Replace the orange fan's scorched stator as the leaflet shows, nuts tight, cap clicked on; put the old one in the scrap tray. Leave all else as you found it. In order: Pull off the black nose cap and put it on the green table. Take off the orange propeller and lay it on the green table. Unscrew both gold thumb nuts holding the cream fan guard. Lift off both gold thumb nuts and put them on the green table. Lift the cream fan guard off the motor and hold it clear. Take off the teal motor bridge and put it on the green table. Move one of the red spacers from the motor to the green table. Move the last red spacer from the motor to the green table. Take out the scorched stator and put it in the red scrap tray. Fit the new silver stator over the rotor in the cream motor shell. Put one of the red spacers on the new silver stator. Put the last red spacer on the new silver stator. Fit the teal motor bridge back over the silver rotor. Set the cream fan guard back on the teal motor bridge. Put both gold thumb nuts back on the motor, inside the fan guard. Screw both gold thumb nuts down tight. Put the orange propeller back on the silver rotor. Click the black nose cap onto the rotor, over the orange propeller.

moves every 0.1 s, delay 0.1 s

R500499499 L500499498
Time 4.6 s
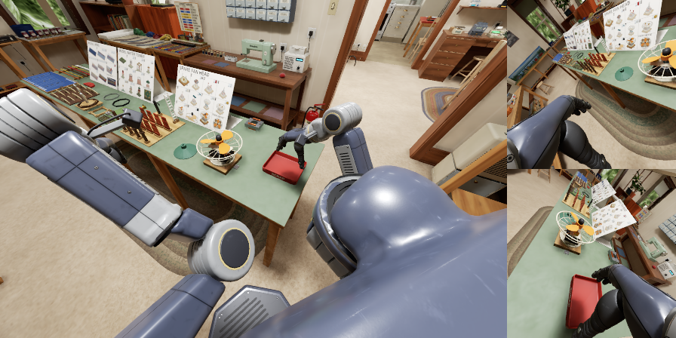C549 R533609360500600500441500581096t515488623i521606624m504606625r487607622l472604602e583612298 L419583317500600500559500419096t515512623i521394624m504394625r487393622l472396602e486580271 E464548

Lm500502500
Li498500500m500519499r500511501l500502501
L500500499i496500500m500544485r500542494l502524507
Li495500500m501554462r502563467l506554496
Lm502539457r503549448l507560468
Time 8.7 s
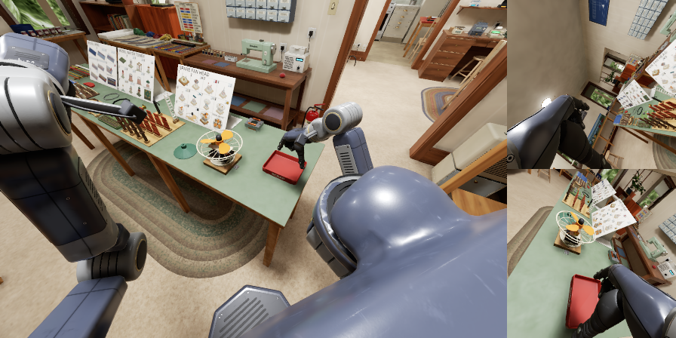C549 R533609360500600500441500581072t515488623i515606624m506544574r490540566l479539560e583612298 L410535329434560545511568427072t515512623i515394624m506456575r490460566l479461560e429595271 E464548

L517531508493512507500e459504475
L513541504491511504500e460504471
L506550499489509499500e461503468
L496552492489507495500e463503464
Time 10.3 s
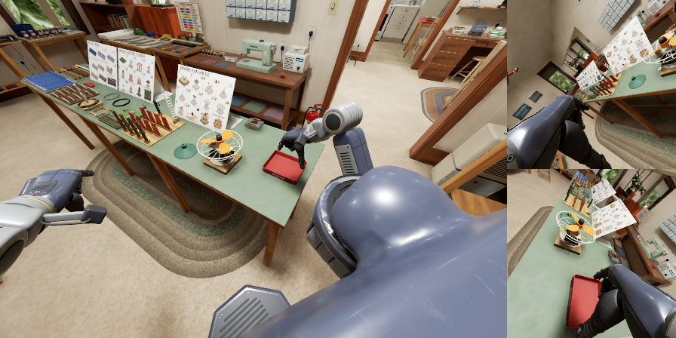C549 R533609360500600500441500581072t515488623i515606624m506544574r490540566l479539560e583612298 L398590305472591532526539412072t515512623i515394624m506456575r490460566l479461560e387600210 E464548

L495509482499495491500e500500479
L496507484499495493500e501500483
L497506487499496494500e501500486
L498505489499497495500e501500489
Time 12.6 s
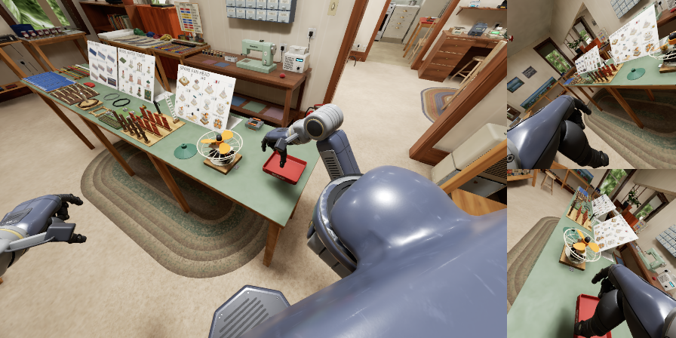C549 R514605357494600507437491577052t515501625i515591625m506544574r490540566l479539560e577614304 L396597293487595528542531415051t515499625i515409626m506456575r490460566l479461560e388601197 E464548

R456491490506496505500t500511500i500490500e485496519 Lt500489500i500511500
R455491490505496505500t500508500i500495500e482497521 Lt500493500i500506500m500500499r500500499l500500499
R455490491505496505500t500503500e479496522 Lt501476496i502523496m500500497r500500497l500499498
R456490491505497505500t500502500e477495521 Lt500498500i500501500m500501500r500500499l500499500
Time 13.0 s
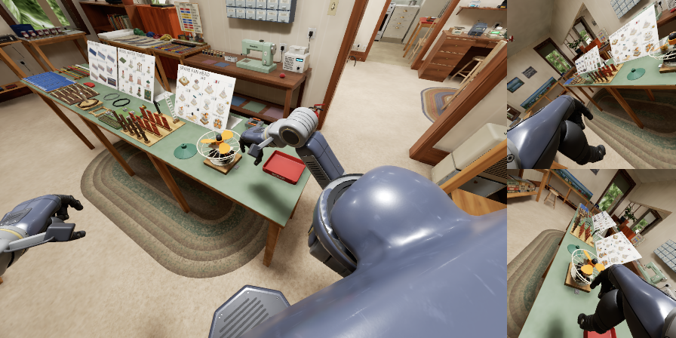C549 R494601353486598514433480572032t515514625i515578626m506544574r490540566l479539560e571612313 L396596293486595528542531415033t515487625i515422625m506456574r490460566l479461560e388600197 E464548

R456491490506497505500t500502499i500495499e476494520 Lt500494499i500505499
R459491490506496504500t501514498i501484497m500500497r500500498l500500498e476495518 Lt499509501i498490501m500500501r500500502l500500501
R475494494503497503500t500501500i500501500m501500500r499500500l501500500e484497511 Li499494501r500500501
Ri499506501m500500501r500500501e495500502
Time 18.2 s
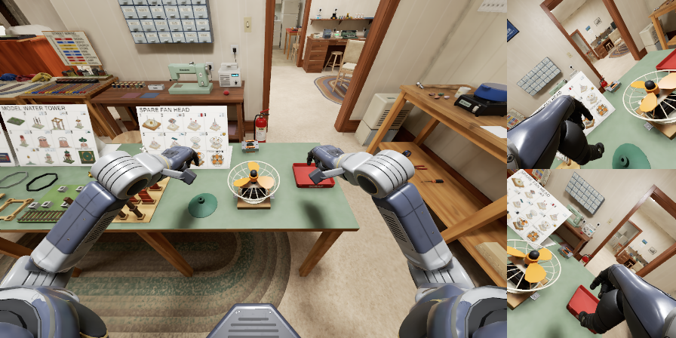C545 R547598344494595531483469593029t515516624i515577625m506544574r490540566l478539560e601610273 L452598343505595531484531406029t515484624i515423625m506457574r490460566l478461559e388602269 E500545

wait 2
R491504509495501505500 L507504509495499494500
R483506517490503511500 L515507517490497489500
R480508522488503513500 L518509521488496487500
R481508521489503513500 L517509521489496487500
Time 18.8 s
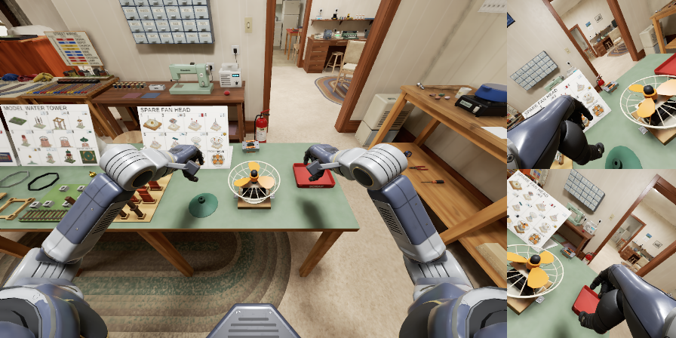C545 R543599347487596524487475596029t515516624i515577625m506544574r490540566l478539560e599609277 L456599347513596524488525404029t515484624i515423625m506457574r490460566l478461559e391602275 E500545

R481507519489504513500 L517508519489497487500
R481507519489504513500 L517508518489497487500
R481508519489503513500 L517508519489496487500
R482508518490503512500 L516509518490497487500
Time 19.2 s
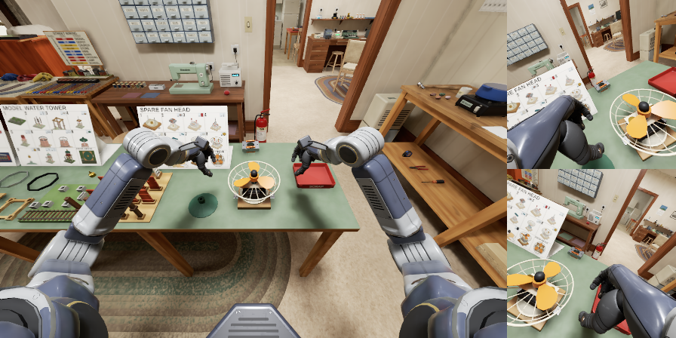C545 R534602355469595508496491599029t515516624i515577625m506544574r490540566l478539560e593608285 L464602354531595508497509400029t515484624i515423625m506457574r490460566l478461559e397602283 E500545

R489505512494502507500 L510506511494498492500e507498509
R496502505
hold
R499501500500500500500
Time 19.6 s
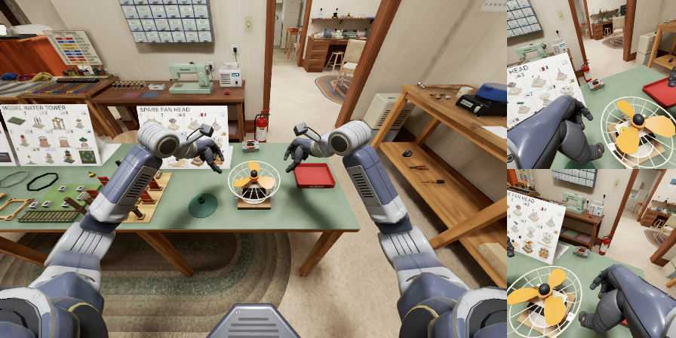C545 R529604359458591499499500600029t515516624i515577625m506544574r490540566l478539560e590607288 L470604358542591500501499400029t515484624i515423625m506457574r490460566l478461559e400602286 E500545

R499502501 L498502502
hold
R499502502
R498503502
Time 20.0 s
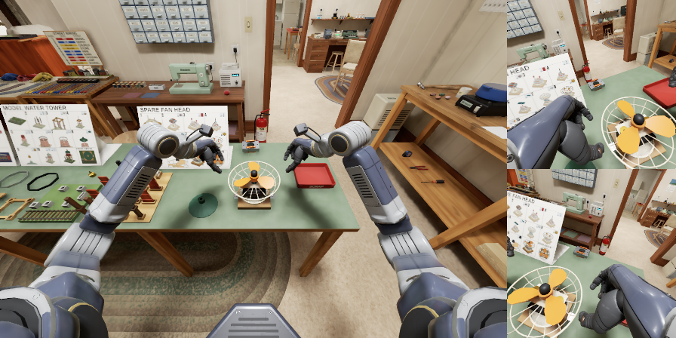C545 R529604359458591499499500600029t515516624i515577625m506544574r490540566l478539560e590608288 L470604358542591500501500400029t515484624i515423625m506457574r490460566l478461559e400602287 E500545

R498503502
hold
hold
L518503502500507501500t500499500
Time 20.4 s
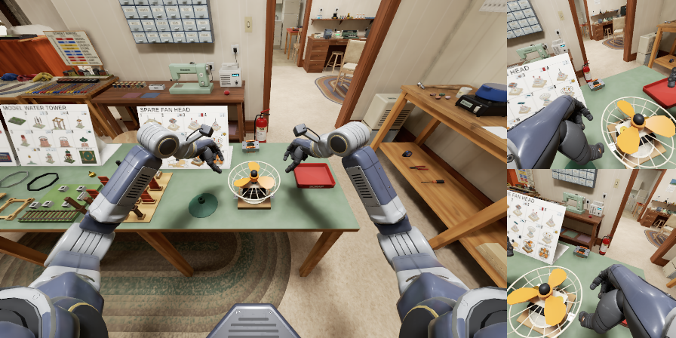C545 R529604359458591499499500600029t515516624i515577625m506544574r490540566l478539560e589608288 L470604358542591500501500400029t515484624i515423625m506457574r490460566l478461559e400602287 E500545

L537504503500514503500t501490499i501508499r500500499l500500499
L544505504501516504500t500498500i500502500r500500501l501500500
L544505504501516504500t501488498i501512498m500500499r500500499l501500499e521487525
L541506503501515503500t500503501i500498501m500500501r500500501l500500501e521486523
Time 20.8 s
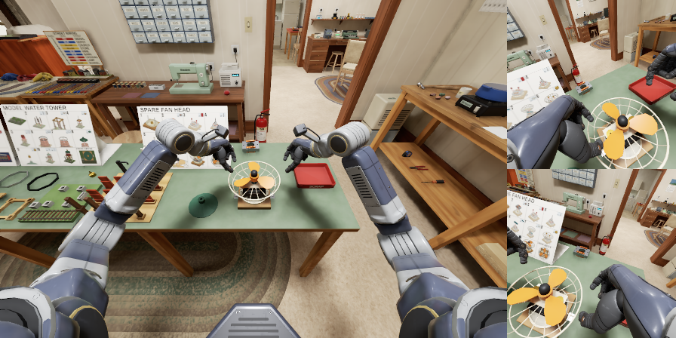C545 R529604359458591500499500600029t515516624i515577625m506544574r490540566l478539560e589608288 L483605359538592494484500401022t515479624i515427625m506457574r490460566l479461559e406600294 E500545

L535507502501514502500m500500501
L522513501500509502500i499494501
L509518501
L502518502
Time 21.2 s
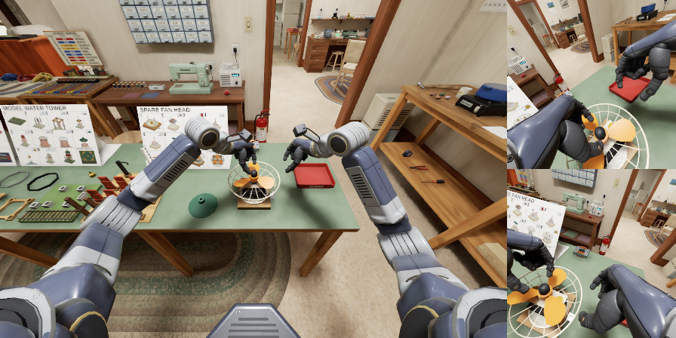C545 R529604359458591500499500600029t515516624i515577625m506544574r490540566l478539560e589608288 L498608359532594488465500406024t515481625i515426626m506457574r490460567l478461560e413596301 E500545

L499515501
L498513501
L499511501
L499507501
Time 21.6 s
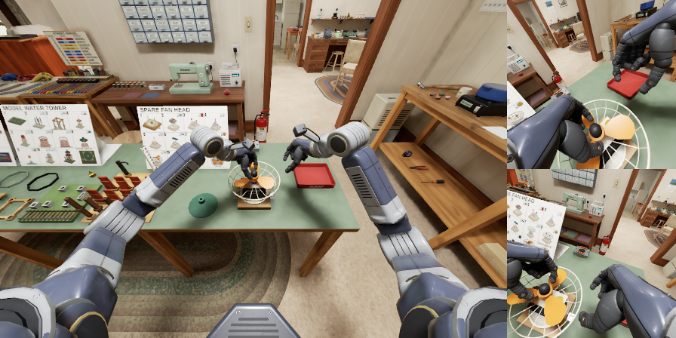C545 R529604359458591500499500600029t515516624i515577625m506544574r490540566l478539560e589608288 L499614359532594488465499406025t515481625i515425626m506457574r490460567l478461560e414600299 E500545

hold
hold
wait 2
L499501502
L498502503
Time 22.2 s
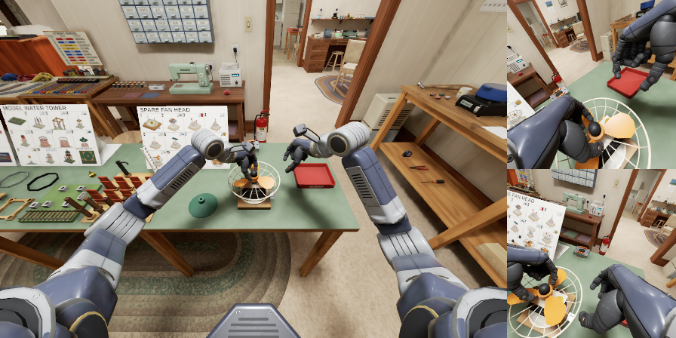C545 R529604359458591500499500600029t515516624i515577625m506544574r490540566l478539560e589608288 L499616359532594488465500406025t515481625i515425626m506457574r490460567l478461560e414601298 E500545

L498503503
hold
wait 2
Lt500492500i500505500
hold
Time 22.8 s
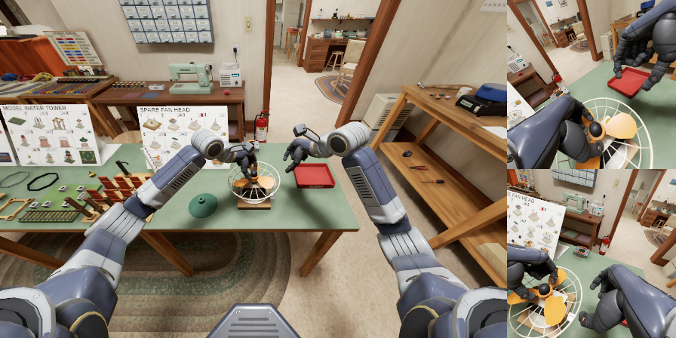C545 R529604359458591500499500600029t515516624i515577625m506544574r490540566l478539560e589608288 L498617360532594488465500406025t515481625i515425626m506457574r490460567l478461560e414601298 E500545

Lt500493500i500506500
Lt500494500i500506500
Lt500495500i500506500
Lt500495500i500506500
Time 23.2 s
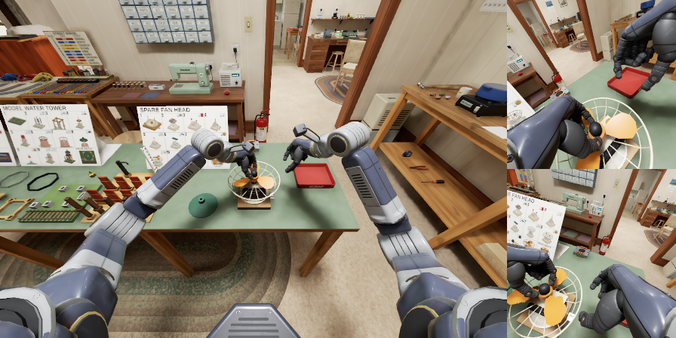C545 R529604359458591500499500600029t515516624i515577625m506544574r490540566l478539560e589608288 L498617360532594488465500406014t515473625i515431626m506457574r490460567l478461560e414601298 E500545

Lt500493498i501508498r500500499l501500499
Lt500489497i501511497m500500498r500500497l501500498
L499500502t501487496i502512496m500500497l500500497
L499497501t501486496i502513497m500500497r500500497
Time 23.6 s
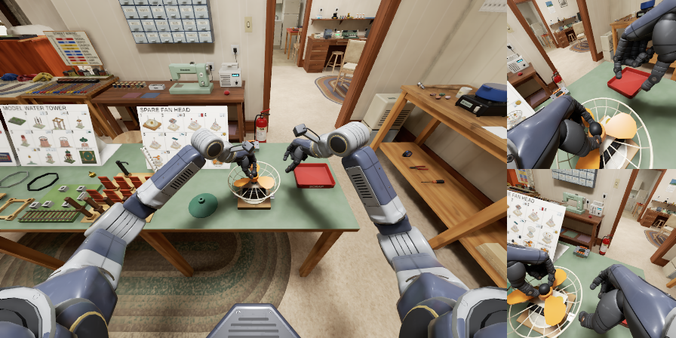C545 R529604359458591500499500600029t515516624i515577625m506544574r490540566l478539560e589608288 L498617360532594488465500406009t515470625i515435625m506457574r490460565l479461559e414601298 E500545

L500495501t501485496i502514496m500500497r500500497l500500498
L500493501t502485496i502515496m500500497r500500497l501499498
L499491501501500499500t502483495i502516495m500500497r500500497l501499498
L499493500t503482495i503517495m500500497r500500497l500499498
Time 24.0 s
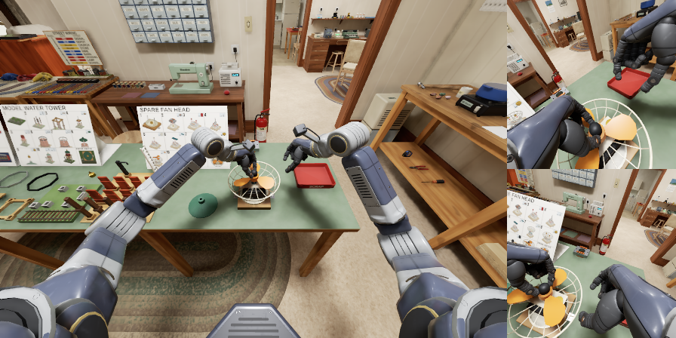C545 R529604359458591499499500600029t515516624i515577625m506544574r490540566l478539560e589608288 L499616360531594487465499406008t514469625i515435626m506456570r490460562l478460556e414600299 E500545

L499496501t502482494m500500497l500500498
Lm500500497r500499498l500500498
Li502518494m500500497r500499498l500499498
hold
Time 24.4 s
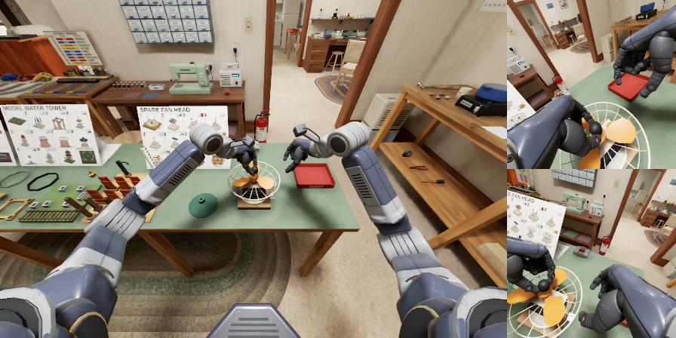C545 R529604359458591500499500600029t515516624i515577625m506544574r490540566l478539560e589608288 L499612360532594488465500406008t515468625i516435626m507456566r490460559l478459553e414599300 E500545

Lm500499498r500499499l500499498
Rt500498500i500502500 L488501507t501486496i502515496
L470501517t501488497i502512497m500499499r499499499e489494498
Ri500501500 L457500524t501490497i502511497r499499499
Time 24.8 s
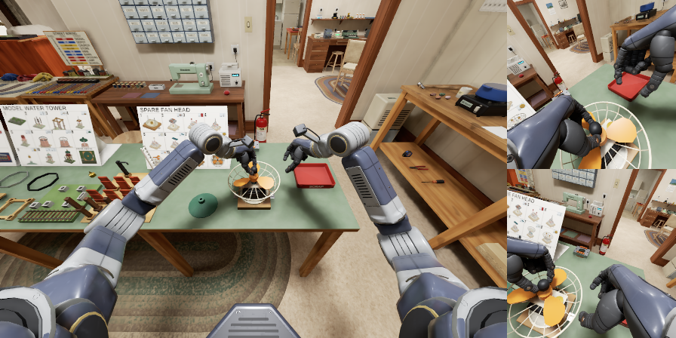C545 R529604359458591500499500600030t515516624i515578625m506544574r490540566l478539560e589608288 L497612361532594488465500406008t515469625i515435626m507455563r490459557l478458551e413599300 E500545

L454500525t501491497i502510497
R492502502500496500500 L455499525t501492498r500499500
R482504502501489499500e500496503 L455499525t501490497l500500501
R474505503501485498500 L458503523t501491498i501508498m500500501
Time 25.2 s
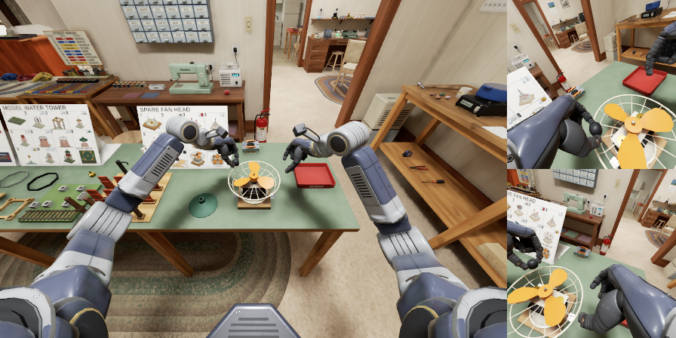C545 R528604359458591499497500600031t515515624i515579625m506544574r490540566l478539560e589608289 L478611371532594488465500406009t515470625i516435626m507455563r490458556l478458551e407597297 E500545

R471505503501484497500 L463510521t501490498i501509498
R470505503501483498500 L473521516t501489497i501510497
R471505503500483498500 L485536509t501488497i501512497m500500499l501500500e500510494
R472505503500483498500 L495546503t501487496
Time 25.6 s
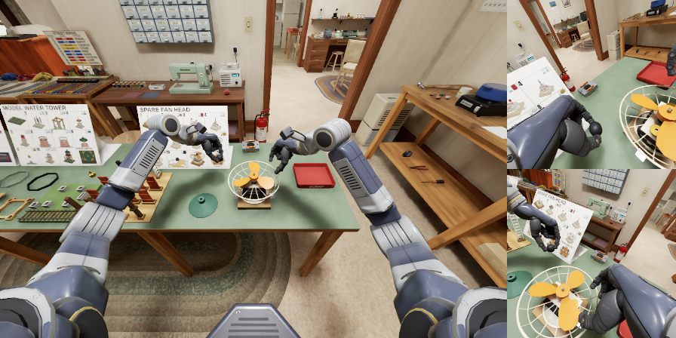C545 R516606360463592490472499596032t515515624i515579625m506544574r490540566l478539560e586605294 L463615379532594488465500406009t515469625i515435626m507455564r490457557l478458551e406596296 E500545

R472506503501483498500 L498549501t501489497i502511497r500500499
R473506503501484498500 L499546501t501493498i501508498
R475508502501485498500 L499540501i501507498m500500502r500500501l500501501
R481512502501489499500 L499535501m500501503r500501502
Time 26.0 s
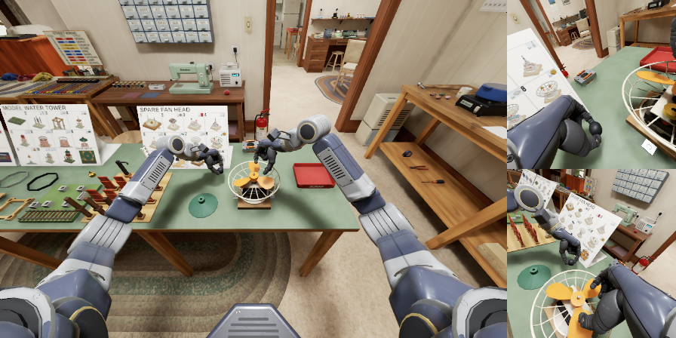C545 R506608360469593483451500587032t515515624i515579625m506544574r490540566l478539560e579601300 L461633380532594488465500406009t516469625i515435626m507455563r490457556l478458551e408604291 E500545

R490518501 L499530501r500501502l501501502
R497519501e504508493 L500524501t500493499m500500502e503505498
R499516501 L500517501
R499513501 L499510501
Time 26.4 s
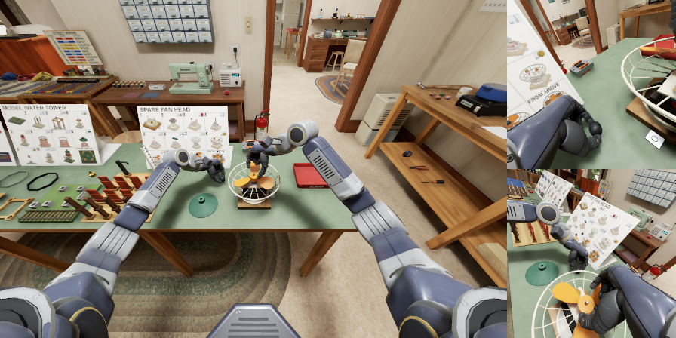C545 R500614360472594480440500580032t515515624i515579625m506544574r490540566l478539560e577602301 L461647380532594488465500406009t516469624i515435626m507456565r490458558l479459553e410609289 E500545

R499512501 L499505501
R499510502
Lt500491498i501509498
Lt500490497i502510497m500500499l500500499
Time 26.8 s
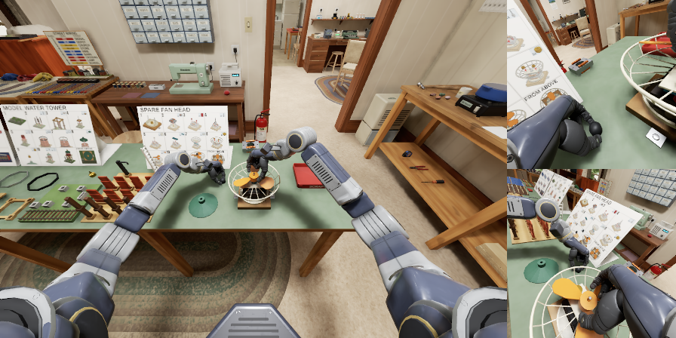C545 R500619360472594480441500580032t515515624i515579625m506544574r490540566l478539560e577604299 L461650380532594489465501406009t516469625i515435626m507456566r490458559l479459553e410609289 E500545

Lt500489497i502511497m500500498r500499498l500499499
Lt500488497i502512497l500499498
Lt500487496i502513496m500499498
R499501501 Lr500499499
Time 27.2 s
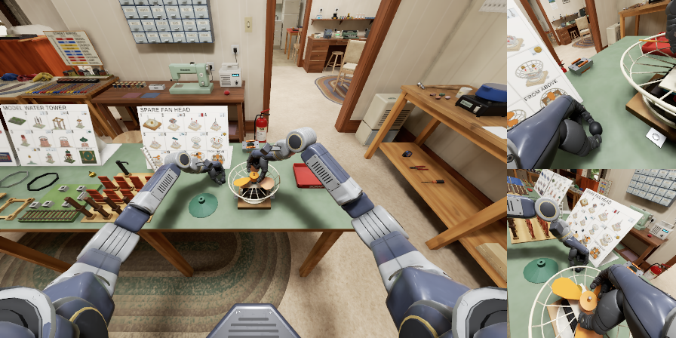C545 R500619360472594480441500580032t515514624i515579625m506544574r490540566l478539560e577604299 L461650380532594488465500406009t516469625i515435625m507456564r490457557l478459552e410609289 E500545

Rt499501500
R499501501 Li501513497
hold
hold
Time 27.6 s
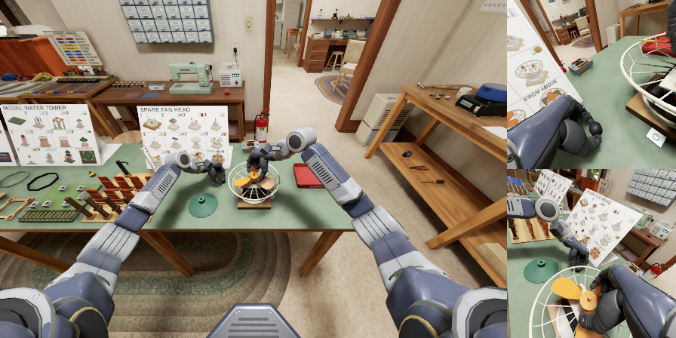C545 R500619360472594480441499580031t515515624i515579625m506544574r490540566l478539560e577604299 L461650380532594488465500406009t516470625i515436625m507455563r490457556l478458551e410609289 E500545

hold
L499502501
hold
hold
hold
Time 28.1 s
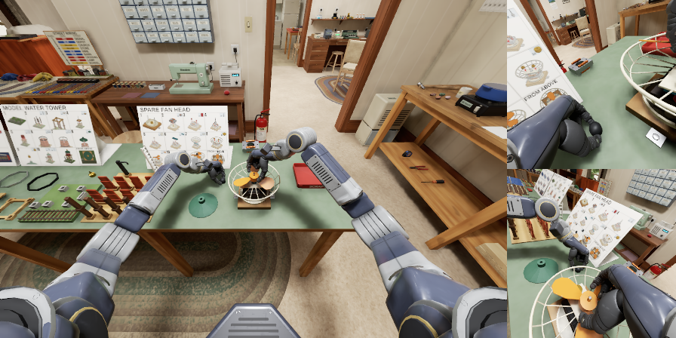C545 R500619360472594480441499580031t515515624i515579625m506544574r490540566l478539560e577604299 L461650380532594488465500406009t516469625i515436626m507455563r490457556l478458551e410609289 E500545

Rt500502500i500497500 Lt500489497i502511497
Rt500505500i500495500 Lt500495499i501505499
Ri500495500 Lt500501500i500499500
Rt500504500i500495500 Lt500502500i500498500
Rt500504500i500495500 Lt500503500i500497500
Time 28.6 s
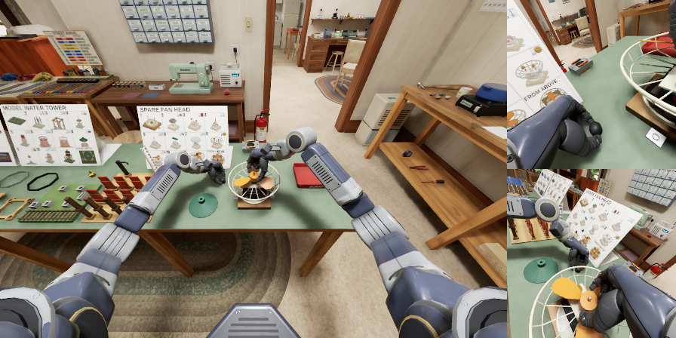C545 R500619360472594480441499580026t515518624i515575625m506544574r490540566l478539560e577604299 L461650380532594488465500406010t516470625i515435626m507455563r490457556l478458551e410609289 E500545

Rt500504500i500495500 L499502502t500504500i500496500
Rt500504500i500495500 Lt500511500i500490500m500501504r500502503l500501501
Rt500504500i500495500 Lt499512499i500490499m500500506r500501504l501502505
Rt500502499i500497499 Lt499510499i500492499m500500506r500502506l500501504
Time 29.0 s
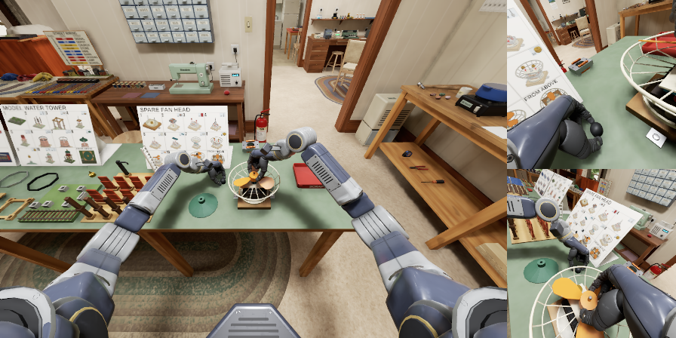C545 R500619360472594480441499580020t515521625i515570626m506544574r490540566l478539560e577604299 L461650380532594488465500406015t516473625i515431626m507455563r490457556l478458551e410609289 E500545

Rt500509498i501491498m500500498r500500498l500500498 Lt499504500i500499500m499500506r500501503l500501503
Rt501515496i502486496m500500497r500500497l501500497 Lt500499500i500502500m499501505r500500502l500500502
Rt500511498i501491498m500500497r500500497 Lt500497500i500503500r500500502
Rt500507499i500494499m500500497r500500497l501501497 Lt500496500i500502500m500501502l500500502
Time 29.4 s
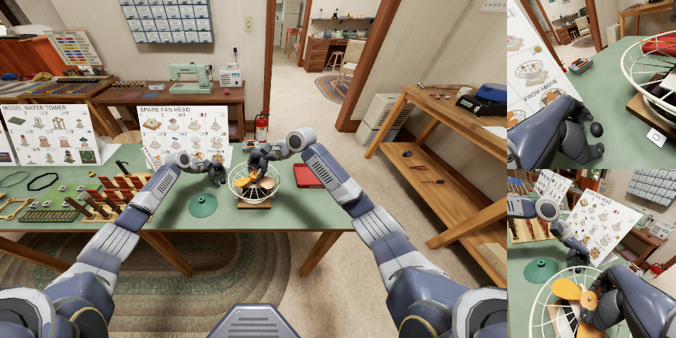C545 R500619360472594480441500580018t515523624i515568625m506544572r490540565l479539558e577604299 L461650380532594488465500406029t515484624i515423625m506456572r490459562l478460556e410609289 E500545

Rm500500497r500500497 Lt500498500r500500502
R499501501i501493498m500500497r500500497l500500498 L499501501r500500502l500500502
R499495501m500500497r500500497l500500498 L499491501
R499488502 L499478501r500501501l501500501
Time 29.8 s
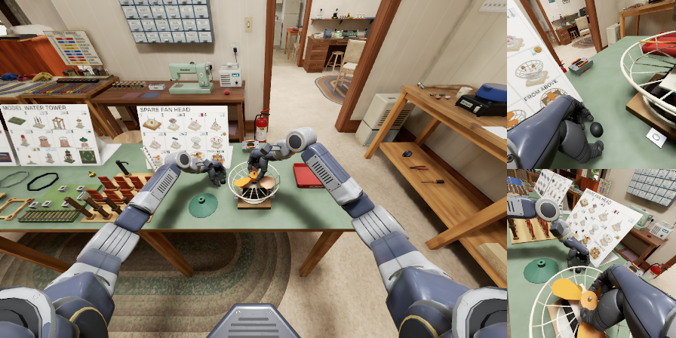C545 R500619360472594480441500580018t515523624i515568625m506544569r490540561l479540555e577604299 L461650380532594488465500406025t515481624i515425625m506457574r490459565l478460558e410609289 E500545

R499484501m500500497r500501498l500501498 L499466501
R499483500 L498460501499500500500
R507486499 L498455502e492479511
R518491496t501508499m500501498r500501499l500501499 L499452501e492476512
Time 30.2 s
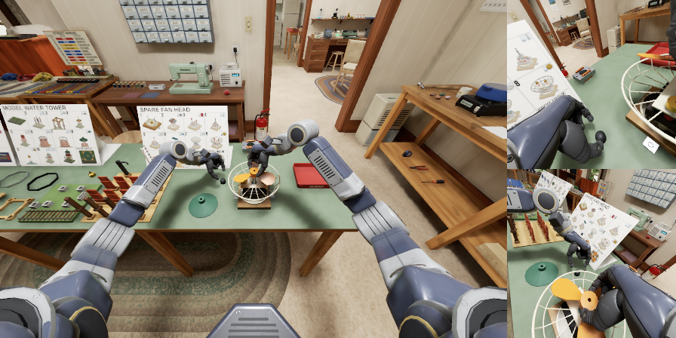C545 R500612360472594480441499581018t515522624i515568625m506544565r490541558l479541553e577601301 L461635380532594488465500406025t515481624i515425625m506457574r490460566l479460559e408605291 E500545

R532496492 L502458495499503499500e494481509
R544501489 L506468488499507498500e496488505
R549503488r499501499 L511481478498511497500e497497500
R550502487t502510498i501491498 L515492470498515497500e498504496
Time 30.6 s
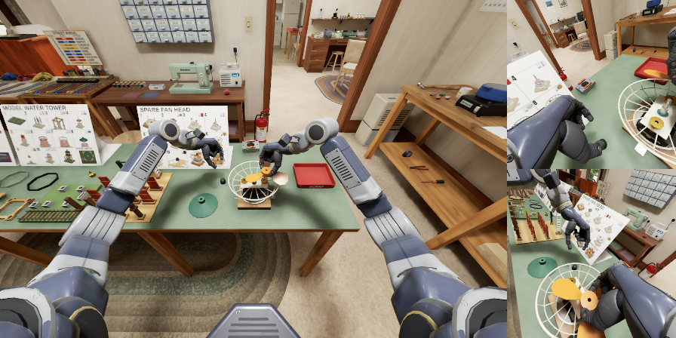C545 R514610356472594480441499581019t515523624i515568625m506545563r490541557l478542552e585603296 L463617377533594486460500408025t515481624i515425625m506457574r490460566l479460559e405597295 E500545

R549503487t502512498i501489498 L516499466497518496500e500507495
R549503488t502513497i502487497r500501499 L516500466497518496500e501507496
R549505488499500499500t501515496i502486496l500500499 L511501478498512497500
R549507488t501516496i502484495
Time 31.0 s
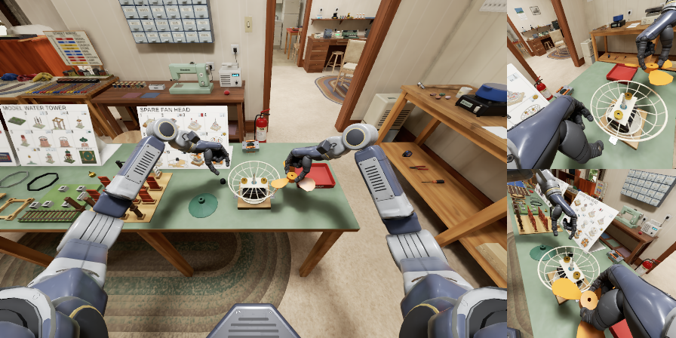C545 R536610350472594481441499581018t516523624i515568625m506545563r490542557l478542552e594607285 L470614362532591475439500421025t515481624i515425625m506457574r490460566l479460559e404600292 E500545

R549510488e515506472
R548513488e514505472
R542517489t501512497i502489497m500500499 L499501501
R534522491t501506499i501494499
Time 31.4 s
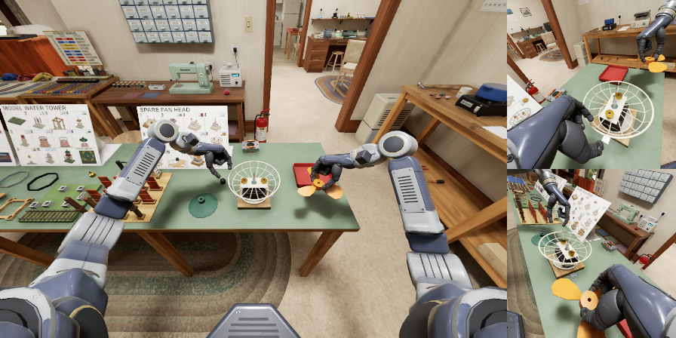C545 R558614344472594480441499581018t515524624i515567625m506545563r490543556l478542551e600610273 L471614360532591473436500423025t515481624i515425625m506457574r490460566l479460559e404600292 E500545

R521531495
R507539499m500500501
R500543501
R499544501e490514485
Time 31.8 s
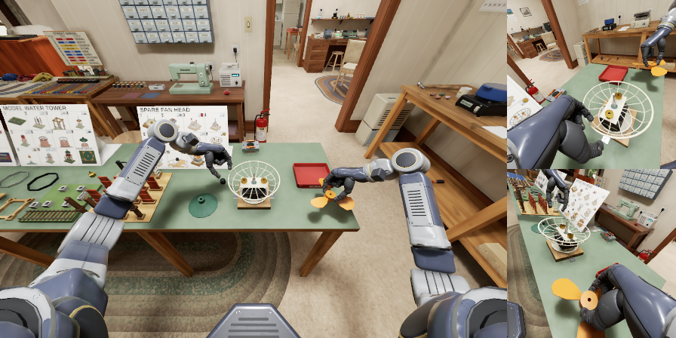C545 R569627342472594480441500581019t516523624i515568625m506545563r490543556l478542551e598616266 L471614360532591473436500423025t515481624i515425625m506457574r490460566l479460559e404600292 E500545

R499540501
R499532501t500509498i501491498
R499523501t500508498i501492498m500500499
R499515501t501507499i501493499
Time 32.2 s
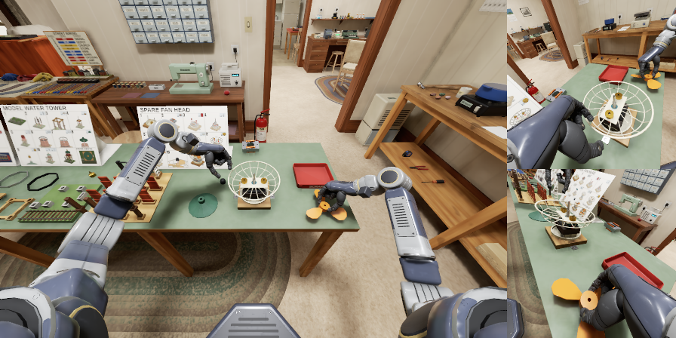C545 R569644342472594480441500581018t516523624i515568625m506545563r490543556l478542551e594621261 L471614360532591473436500423025t515481624i515425625m506457574r490460566l479460559e404600292 E500545

R499507501
Rm500500501l501500501
R499501501t500506499i501493498
hold
Rt500505499i501494498 Lt500498500i500502500
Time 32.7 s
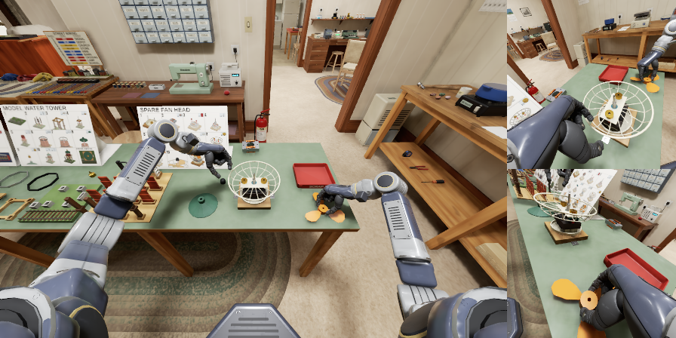C545 R569648342472594480441500581018t516523624i515568626m506545563r490543556l478542551e593622260 L471614360532591473436500423025t515481624i515425625m506457574r490460566l479460559e404600292 E500545

R499502501t500502500i500497500 L506502501t500497500i500504500
Rt500499500i500501500 L515503501t500499500i500501500
Rt500498500i500502500 L519503501t500496499i500505499
Rt500497500i500503500 L520503501t499500500i499500500
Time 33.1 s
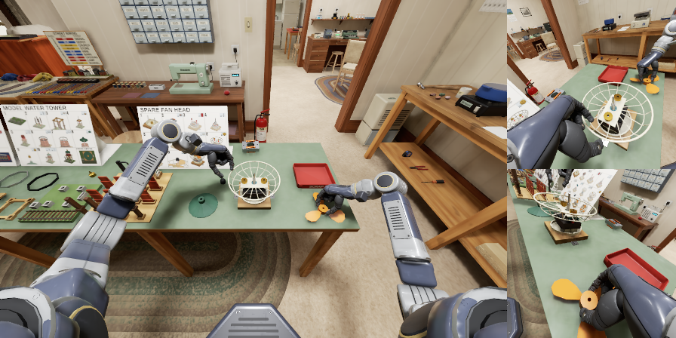C545 R569648342473594480441500581019t516523624i515569626m506545564r490543556l478542551e593622261 L474614360532591473436500423022t515479624i515427625m506457574r490460566l479460559e406600293 E500545

R499500501t500496500i500504500 L520503501
R499499501t499493500i500508500m500499504r500499502l500499502 L520503501t500502501
R499488501t499496500i500506500m500500506r500498506l500500503 L517504501
R499475500i500503500m500500506r500499505l500499504 L513507501
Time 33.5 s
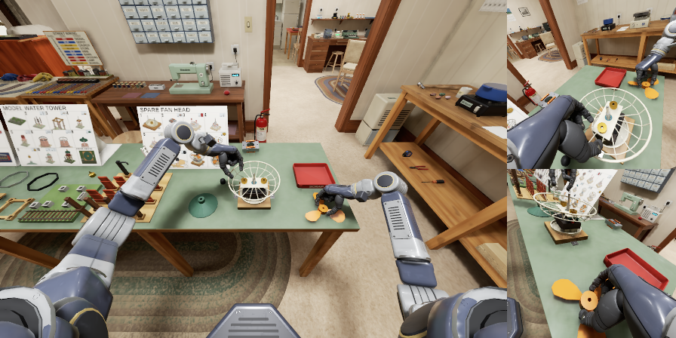C545 R569648342472594480441500581025t516519624i515573625m506545564r490543556l478542551e593622260 L483615360532591473436500423021t515478624i515428625m506457574r490460566l479460559e409601296 E500545

R499466500m500500506 L509510501
R499461501r500500502l501498504 L505511501
R498457502m500499503r500500502e516483511 L502508502
R497455502r500500502l501499503e517481511
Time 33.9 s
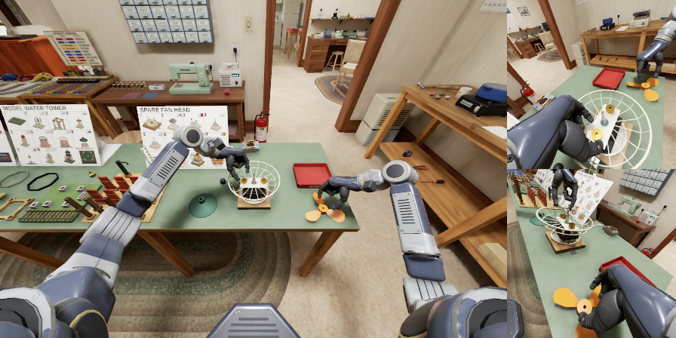C545 R569634341473594480441500581030t515516624i515578625m506544573r490541562l478540556e596618264 L489618360532591473436500423022t515479625i515427625m506457574r490460566l479460559e412602296 E500545

R492465503500504501500r500500502l500500502 L499502501
R485478505500510501500
R479489507499515501500r500499501
R476497508499517501500r500499501
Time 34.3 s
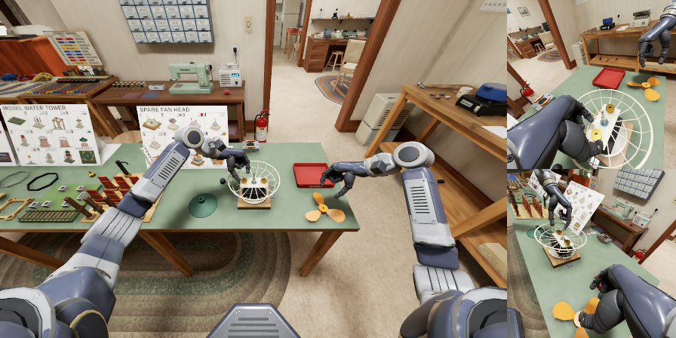C545 R565618343471594482447499585030t515516624i515578625m506543574r490541565l479539560e600613268 L489619360532591473436500423022t515479625i515427625m506457574r490460566l479460559e412602296 E500545

R474501509500518501500
R474500509500518501500
R474500509500518502500
R474500509500518502500
